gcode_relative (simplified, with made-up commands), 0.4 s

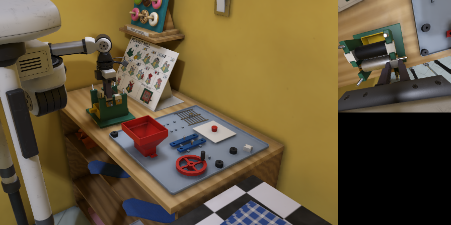R 585 217 137, 0 1 -100, -20 -98 -1, 20. Base. Camera -77 -887 693, 61 65 -46, 73 -68 1

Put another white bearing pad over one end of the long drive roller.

G91 G1 X0.0 Y0.0 Z-2.5 A0.0 B0.0 C0.0 S32.2
